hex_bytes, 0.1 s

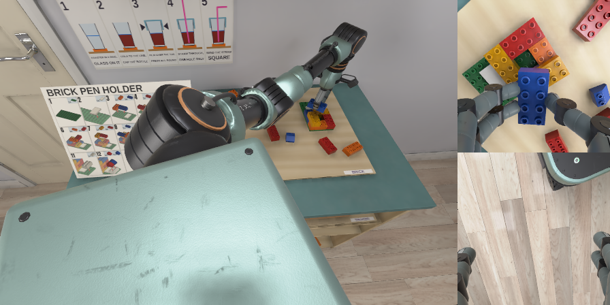R 295 844 -321, 0 100 0, 2 0 100, 126, tips 0 -75 146, 12 74 147, -12 74 147. L 331 545 596, 0 100 0, -55 0 -83, 25, tips 0 20 144, 12 -22 146, -12 -22 146. Base. Head 71 55. Camera 1452, 0 82 57, 100 0 0

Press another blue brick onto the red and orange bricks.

7FD7FD8038008008000008008008008008008008008008008CD83381D7F97FE5E0EB9800800800800800800800800800800800800800800
